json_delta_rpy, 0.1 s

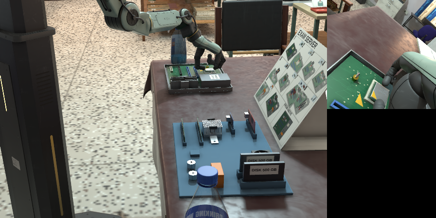R 725 -13 795, 0 0 -100, 75 -66 0, 20, tips 22 29 129, 23 82 131, 8 54 76, -14 52 67. Base. Camera -669 -1157 1398, 64 66 -40, 71 -70 -2

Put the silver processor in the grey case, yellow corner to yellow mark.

{"arm": {"position": {"x": 0.8, "y": -1.2, "z": -1.2}, "grip": 0.04}}
